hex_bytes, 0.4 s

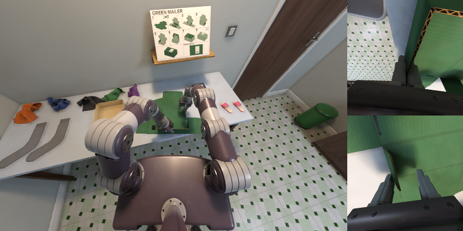R 79 812 598, -15 98 12, -99 -14 -4, 50. L -13 814 382, 37 93 1, -1 -1 100, 7. Base. Head 0 57. Camera 1651, 0 84 54, 100 0 0

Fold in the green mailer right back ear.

74B6D77D599E835815C47800800800800800800FFF800800800800800
